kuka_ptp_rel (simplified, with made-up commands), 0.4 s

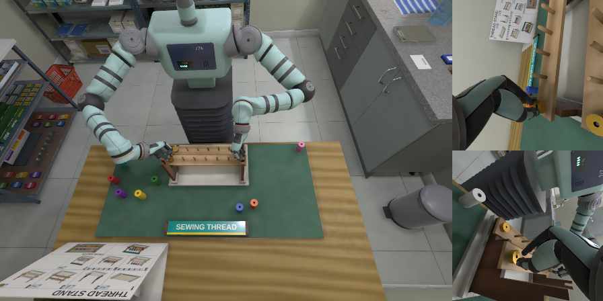R joints 60 48 -53 87 147 -97 -84, 446 -108 152, 18 39 -90, -86 52 5, 2, tips 13 29 105, 13 50 105, 5 37 62. L joints 39 57 -44 130 56 -98 60, 446 201 149, 25 33 -91, -86 51 -5, 2, tips 13 -29 105, 13 -50 105, 5 -37 62. Torso joints 329. Base. Camera 830 178 913, -48 -5 -88, -1 100 -5

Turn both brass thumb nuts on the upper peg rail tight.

R: PTP_REL {A1 -1.00, A2 -0.81, A3 0.42, A4 -0.69, A5 -0.78, A6 -0.36, A7 -0.91}
R: GRIP(1.8)
L: PTP_REL {A1 -0.28, A2 -0.07, A3 -1.47, A4 -0.28, A5 -2.12, A6 0.47, A7 0.95}
L: GRIP(1.7)
